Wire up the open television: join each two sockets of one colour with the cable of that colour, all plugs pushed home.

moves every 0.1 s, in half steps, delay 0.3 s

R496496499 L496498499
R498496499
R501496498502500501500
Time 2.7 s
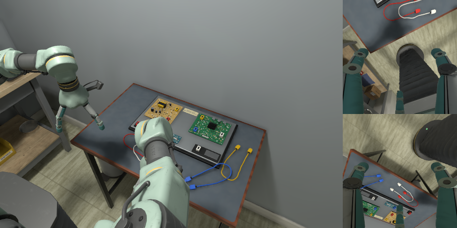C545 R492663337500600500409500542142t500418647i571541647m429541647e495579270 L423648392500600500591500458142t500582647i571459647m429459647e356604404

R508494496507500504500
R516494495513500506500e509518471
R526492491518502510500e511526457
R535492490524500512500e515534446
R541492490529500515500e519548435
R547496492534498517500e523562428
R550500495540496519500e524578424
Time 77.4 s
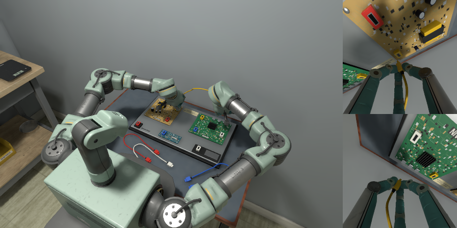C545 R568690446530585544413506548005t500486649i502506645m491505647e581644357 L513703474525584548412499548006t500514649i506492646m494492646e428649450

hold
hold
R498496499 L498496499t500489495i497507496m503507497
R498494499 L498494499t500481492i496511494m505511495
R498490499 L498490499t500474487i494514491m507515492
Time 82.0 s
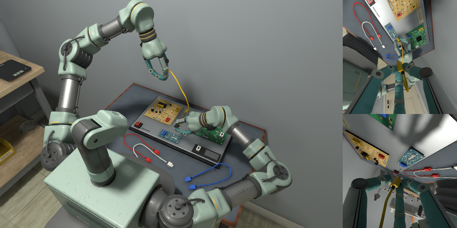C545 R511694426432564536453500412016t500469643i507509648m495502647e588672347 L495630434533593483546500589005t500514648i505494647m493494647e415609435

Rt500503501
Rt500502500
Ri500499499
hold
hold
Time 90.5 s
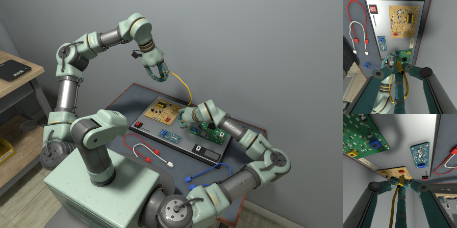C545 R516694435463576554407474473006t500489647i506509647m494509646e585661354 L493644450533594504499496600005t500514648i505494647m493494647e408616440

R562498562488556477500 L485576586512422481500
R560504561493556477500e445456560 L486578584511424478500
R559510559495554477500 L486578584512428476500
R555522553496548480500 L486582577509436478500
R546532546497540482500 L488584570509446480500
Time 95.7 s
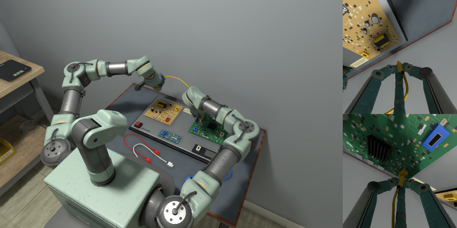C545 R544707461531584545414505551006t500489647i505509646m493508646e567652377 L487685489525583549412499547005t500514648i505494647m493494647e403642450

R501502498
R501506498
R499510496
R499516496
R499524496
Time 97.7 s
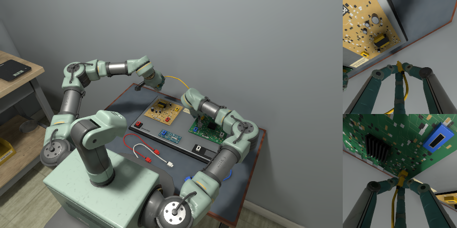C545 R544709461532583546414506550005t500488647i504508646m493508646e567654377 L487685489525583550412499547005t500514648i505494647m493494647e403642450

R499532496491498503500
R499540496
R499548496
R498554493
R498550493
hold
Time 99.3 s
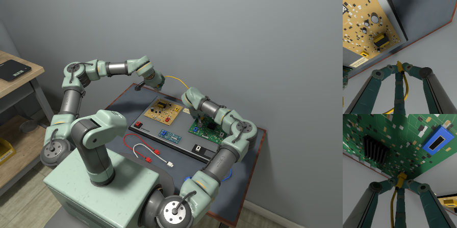C545 R544711461530585543413507549005t500487649i504508645m492507648e566654378 L487685489525583549412499547005t500514648i505494647m493494647e403642450

Rt500496497i511502502m493500499
Rt500486496i521507501m483505498
Rt500483496i525509501m480507498
Rt500485497i525508501m482507498
Rt500496501i522505502m491505500
Rt500502502i506500501m500501501
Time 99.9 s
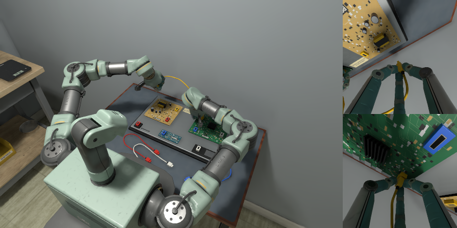C545 R544710461531585543413507549019t500480646i510511644m484509646e566654378 L487685489525583549412499547005t500514648i505494647m493494647e403642450

R499498497i501498502m504499502
R499496497497500501500i499498502m505498501
R501490498494500506500i499498502
R501482498490500512500i498498502
R501472498486500517500m501500500
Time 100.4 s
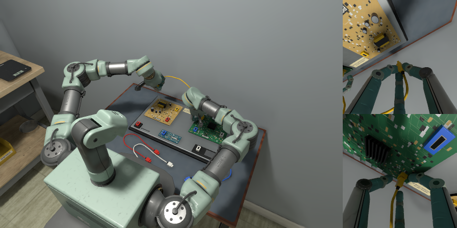C545 R544710461530585543413507549041t500474647i526515646m475514646e566654378 L487685489525583550412499547005t500514648i505494647m493494647e403642450

R499464497483500520500i497499500
R497462497481500519500
R497462497484498518500i498500499
R497468497
R499474497493500508500
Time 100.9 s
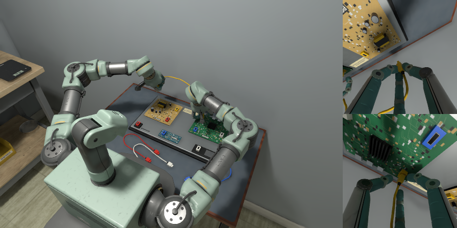C545 R544707461524590537413504549037t500474647i524513648m478513646e565652378 L487685489525583549412499547005t500514648i505494647m493494647e403642450

hold
R499490496499500502500
Rm499500501
hold
hold
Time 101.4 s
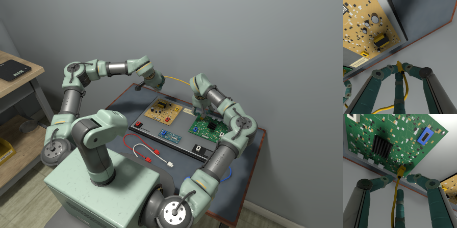C545 R543702460516594530412500548035t500474647i522513647m478513646e564649379 L487685489525583550412499547005t500514648i505494647m493494647e403642450

R501496498m499500500
Rt500504500i496498500m504497500
R502502501t500512500i489494500m511493500
R502510501t500512500i489494500m511493500
Rt500507500i494497499m505496499
Rt500512494i484491491m516490490
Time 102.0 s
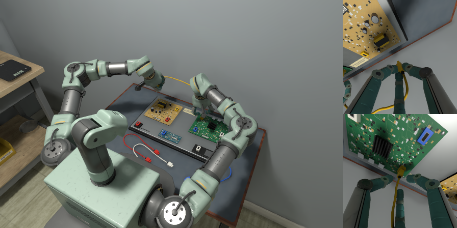C545 R543702460516594530412500548032t500476647i521512647m480512647e564649379 L487685489525583550412499547005t500514648i505494647m493494647e403642450

R501502498t500504500i497498500m503498500
Rt500513494i484491491m516491491
Rt500525483i473485476m529483475
Rt500535472i464479459m539477457
Rt500530478i468481468m533481467
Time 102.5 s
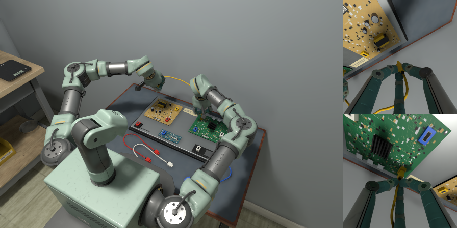C545 R544704461516594530412500548002t500488645i506504643m492504644e564650379 L487685489525583549412499547005t500514648i505494647m493494647e403642450

Rt500525483i473483475m528485475
Rt500523485i475485478m525487478
Rt500521487i477486481m523488481
Rt500520488i479487483m521489483
Rt500519489i480487484m520490484
Rt500518489i481488485m519490485
Rt500517490i481489486m519491486
Rt500516491i482490487m517491487
R498502499i483490488m517492488
R498506499t500515491
R499512497t500515492i484491489m516492489
R501518498
R501524498t500514492i485491489m515493489
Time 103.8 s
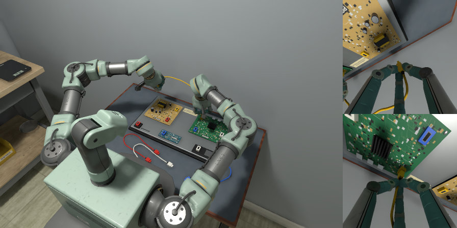C545 R544704461516594530412500548000t500490645i505503644m495501643e564650379 L487685489525583550412499547005t500514648i505494647m493494647e403642450

R501528498i485491490m515493490
R501530498t500510495i490494494m510496494
R501532498t500505498i495497498m505499498
Rt500503499i498499500m502500500
hold
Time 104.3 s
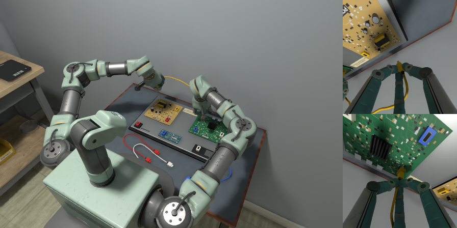C545 R543705461517594531412500548000t500490645i505503643m495501643e564651379 L487685489525583550412499547005t500514648i505494647m493494647e403642450

hold
R503518499t500502499i499500500m501499499
R503508499t500495501i507504502m494502501
R503498499t500487502i514508503m487507502
R501490498t500485502i517510503m485507502
R501482496t500488501i517510504m486507502
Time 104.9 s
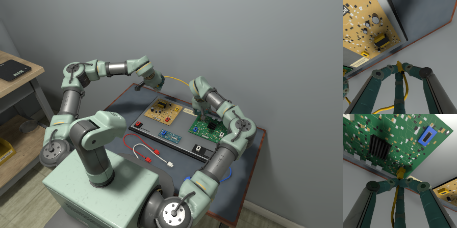C545 R543705461517593532412500548000t500490645i505503643m494505644e564652379 L487685489525583550412499547005t500514648i505494647m493494647e403642450

R498482493i517510504m489505501
Rt500498500i508505502m492504500
Ri501500500
Ri498498500
Ri497498500m499500500
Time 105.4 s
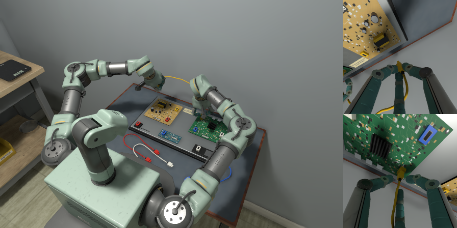C545 R544704461516594530412500548036t500474647i522513646m478513647e564650379 L487685489525583549412499547005t500514648i505494647m493494647e403642450

Rm500500501
Rm501499501
Rm502499501
Rm502498500
R499496497m502498500
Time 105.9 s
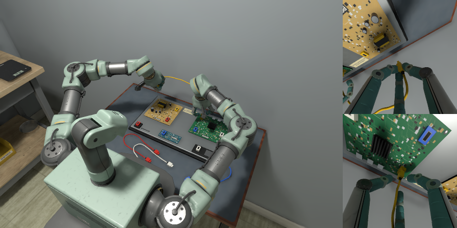C545 R544704461516594530412500548040t500474647i523513647m474515646e564650379 L487685489525583550412499547005t500514648i505494647m493494647e403642450

R499490496m502498500
R498484493497500501500
R495472488495500503500m501499499
R491464481492500506500
R484456470487500508500
R479454460480500510500
R475458446472500514500
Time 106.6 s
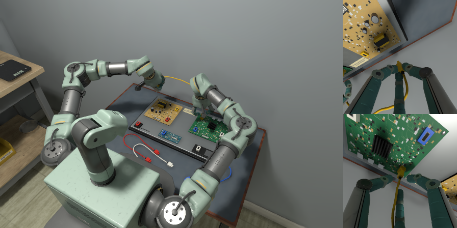C545 R543702460516594529412500548036t500474647i522513647m478513647e564649379 L487685489525583549412499547005t500514648i505494647m493494647e403642450

R472464437469500518500
R476476431469500518500m499501501
R484482430472500516500m499501501
R495492436477500514500
R507494444482500511500
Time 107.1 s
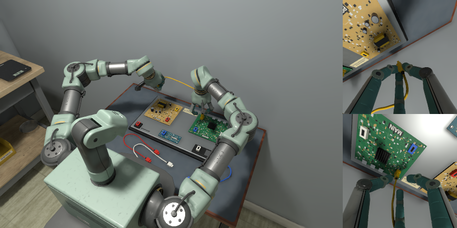C545 R540695453509598516412500548035t500474647i522513647m478512646e562642379 L487685489525583550412499547005t500514648i505494647m493494647e403642450

R516496455487500507500
R524496466
R526498472
R528498477
R528498479 L506498494
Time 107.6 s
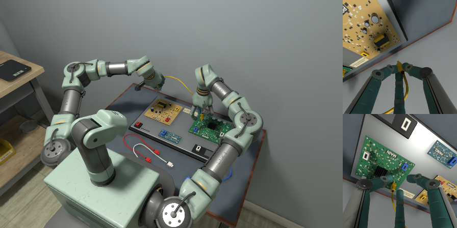C545 R538693441501600502412500548036t500474647i522513647m477513647e565640375 L487685489525583549412499547005t500514648i505494647m493494647e403642450

R527498481 L514500490
R527498481 L532504479
R526498483 L551508470
R528498484 L573518456e575500501
R528498484 L588530448
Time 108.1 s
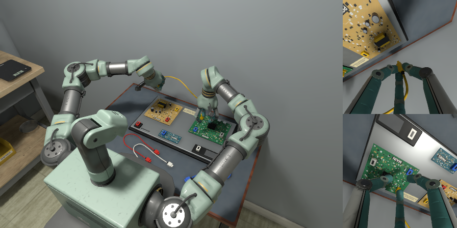C545 R543693437500600500412500548036t500474647i522513647m477513647e569640371 L488685489525583549412499547005t500514648i505494647m493494647e403642450

R526498483 L593546446
R524498483 L588560448
R522498484 L572570458
R517498486 L552570468
R514496490 L532562479
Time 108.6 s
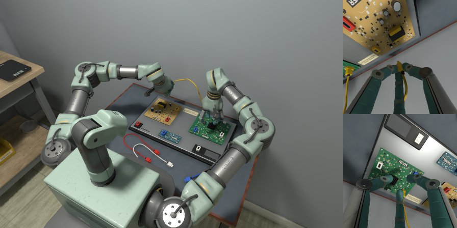C545 R548693435500600500412500548036t500474647i522513647m477513647e572640368 L499689483525583549412499547005t500514648i505494647m493494647e415642450

R509496492 L516548488
L506530494
hold
hold
hold
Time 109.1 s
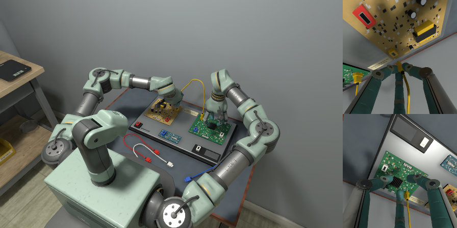C545 R553693432500600500412500548036t500474647i522513647m477513647e575640365 L511702476525583550412499547005t500514648i505494647m493494647e426649450

hold
hold
hold
hold
R496498499 L496498499
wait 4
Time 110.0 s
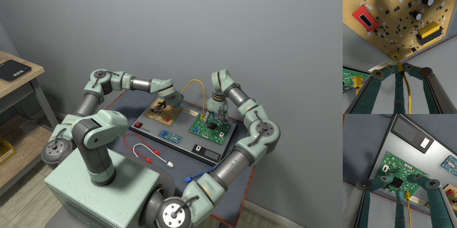C545 R553693432500600500412500548036t500474647i522513647m477513647e575640365 L512705476525583550412499547005t500514648i505494647m493494647e426651450

L498500493501502503500
L500502487503506505500
L500506487
L501506490
L500508494
L499508497
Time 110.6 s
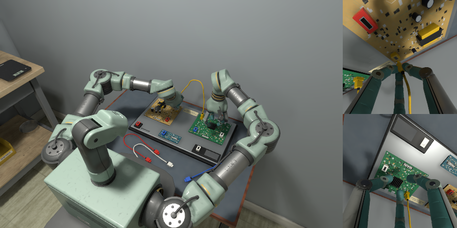C545 R553693432500600500412500548036t500474647i522513647m477513647e575640365 L511705475525583550412498547005t500514648i505494647m493494647e426651450

L499510497
L499510497
L499512497
L499516497
L497520497
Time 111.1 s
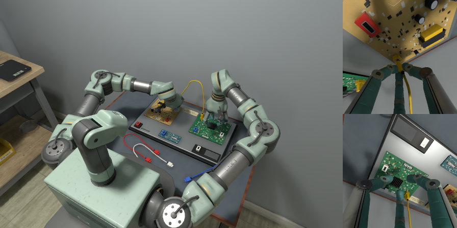C545 R553693432500600500412500548036t500474647i522513647m477513647e575640365 L512707474525583550413497549005t500514648i505494647m493494647e427652450

L497524497
L497530497t500483492i499507494m506506495
L497534497t500475488i502509495m509509493
L495540494t500468482i504511495m512512490
L496538492t500465478i500517492m514517487
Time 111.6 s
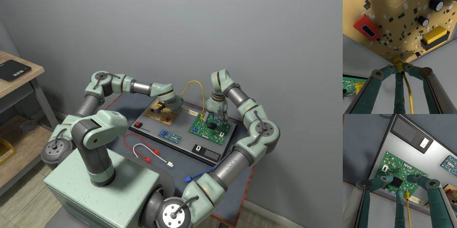C545 R553693432500600500412500548036t500474647i522513647m477513647e575640365 L512709474525583550413497549004t500514648i504494647m493494647e427653450

L497540491t500463474i498522491m516521485
L497536491t500463472i495526490m515525484
L499526491
L498514493
L499502496t500490495i498508500m504508498
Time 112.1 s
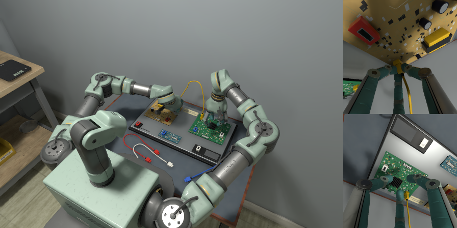C545 R552693432500600500412500548036t500474647i522513647m477513647e575640366 L511711475526582552413497549006t500512648i506491644m494492645e427655450

L499494496t500484491i497514499m506512496
L499492496t500477487i496519497m509517494
Lt500470481i495523494m512521490
Lt500463474i494526490m514523487
Lt500461471i492527486m516525483
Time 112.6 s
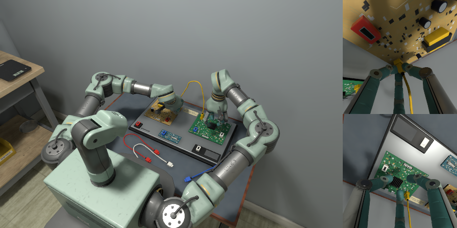C545 R553693432500600500412500548036t500474647i522513647m477513647e575640366 L512710474525583550413496549006t500514649i505493646m493493647e427654450

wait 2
R497494497 Lt500495498i499502499m501502499
R497490497 Lt500501500i500500501m499500500
R497482497 Lt500501500i502500500m498500500
R498476499 Lt500502500i503500500m497500500
R498468499 Lt500503499i504499499m497499499
R498462499 Lt500506498i509497499m493497499
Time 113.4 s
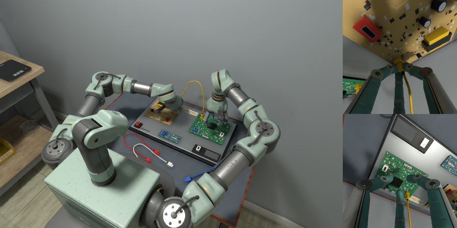C545 R553693432500600500412500548036t500474647i522513647m477513647e575640365 L512710474525583550413497549006t500515649i505493647m493493648e427654450

R499456497 L497494497t500512498i518493499m484493499
R497454497 L495490494t500508498i520493499m486494499
R499452497 L493482489496500501500t500504499i520494500m491497500
R499452497 L492472485491500503500i505499500m497500500
R499450497 L487462475482500509500t500499500i498501501m500501500
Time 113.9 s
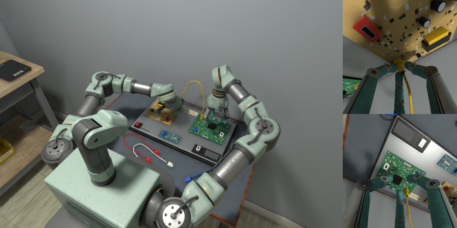C545 R553688432500600500412500548036t500474647i522513647m477513647e574636365 L511710474525583550413497549021t500523648i511490646m486490647e427654450

R499450497 L482456465472500514500i495502501
R499450497 L475454454462500521500
R497450497 L471454447452500525500i498501500
R496452499 L471450445447500527500
R498452499 L471442447447500527500
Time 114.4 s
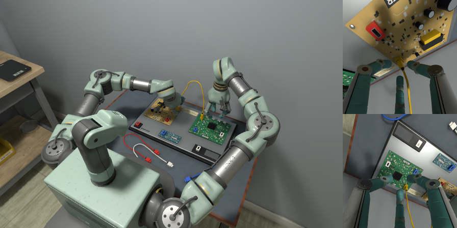C545 R553679432500600500412500548036t500474647i522513647m477513647e572630365 L510705471522587544413497549038t500527647i525486647m477487646e427650450

R498452499 L474426456453500523500
R499450497 L477408467460502519500
R497450497 L479386479472500514500
R497450497 L481368488482500509500
R497452497 L483356493490500505500
